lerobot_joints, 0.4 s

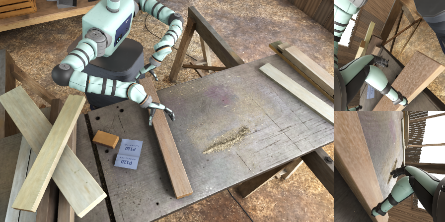R joints 98 106 -95 116 61 -35 17, 579 -433 89, 39 -47 -79, 77 64 0, 81, tips 13 -15 101, 18 94 102, 3 94 103. L joints 105 10 -66 77 127 -75 -41, 403 -229 91, 15 -21 -97, 77 64 -2, 81, tips 13 16 101, 18 -94 101, 3 -94 102. Torso joints 113. Camera 828 -969 1002, -22 54 -81, 92 39 0
{"right_j1.pos": 97.9, "right_j2.pos": 106.3, "right_j3.pos": -94.5, "right_j4.pos": 115.8, "right_j5.pos": 60.7, "right_j6.pos": -34.5, "right_j7.pos": 17.1, "right_grip.pos": 100, "right_thumb_x.pos": 12.7, "right_thumb_y.pos": -15.1, "right_thumb_z.pos": 100.9, "right_index_x.pos": 17.8, "right_index_y.pos": 94.0, "right_index_z.pos": 101.9, "right_middle_x.pos": 3.5, "right_middle_y.pos": 94.3, "right_middle_z.pos": 103.0, "left_j1.pos": 104.5, "left_j2.pos": 9.8, "left_j3.pos": -65.8, "left_j4.pos": 77.3, "left_j5.pos": 127.1, "left_j6.pos": -74.8, "left_j7.pos": -41.1, "left_grip.pos": 100, "left_thumb_x.pos": 12.7, "left_thumb_y.pos": 15.7, "left_thumb_z.pos": 100.8, "left_index_x.pos": 17.9, "left_index_y.pos": -94.2, "left_index_z.pos": 101.4, "left_middle_x.pos": 3.3, "left_middle_y.pos": -94.1, "left_middle_z.pos": 102.5, "t1.pos": 112.5}

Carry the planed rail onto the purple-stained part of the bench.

{"right_j1.pos": 96.1, "right_j2.pos": 105.3, "right_j3.pos": -94.8, "right_j4.pos": 115.5, "right_j5.pos": 56.6, "right_j6.pos": -33.4, "right_j7.pos": 20.2, "right_grip.pos": 100, "right_thumb_x.pos": 12.8, "right_thumb_y.pos": -15.2, "right_thumb_z.pos": 100.9, "right_index_x.pos": 17.8, "right_index_y.pos": 94.2, "right_index_z.pos": 101.8, "right_middle_x.pos": 3.5, "right_middle_y.pos": 94.5, "right_middle_z.pos": 102.9, "left_j1.pos": 103.8, "left_j2.pos": 9.5, "left_j3.pos": -66.8, "left_j4.pos": 77.2, "left_j5.pos": 125.5, "left_j6.pos": -74.5, "left_j7.pos": -41.0, "left_grip.pos": 100, "left_thumb_x.pos": 12.7, "left_thumb_y.pos": 15.8, "left_thumb_z.pos": 100.2, "left_index_x.pos": 17.8, "left_index_y.pos": -94.2, "left_index_z.pos": 100.9, "left_middle_x.pos": 3.3, "left_middle_y.pos": -94.3, "left_middle_z.pos": 102.4, "t1.pos": 112.5}
